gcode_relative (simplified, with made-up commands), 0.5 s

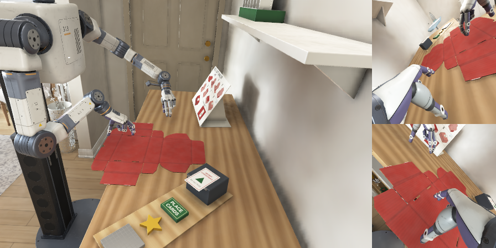R 267 76 875, 0 0 -100, 97 26 0, 96, tips 15 -12 123, 24 106 124, 7 106 125, -10 40 66, -21 39 60. L 475 327 883, 7 -23 -97, -30 92 -24, 96, tips 15 12 123, 24 -105 124, 6 -106 125, -10 -40 66, -21 -39 60. Camera 574 -954 1485, 2 89 -46, 100 1 6

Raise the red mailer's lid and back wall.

T1 G91 G1 X-1.0 Y0.0 Z0.0
T2 G91 G1 X0.1 Y-0.5 Z0.3
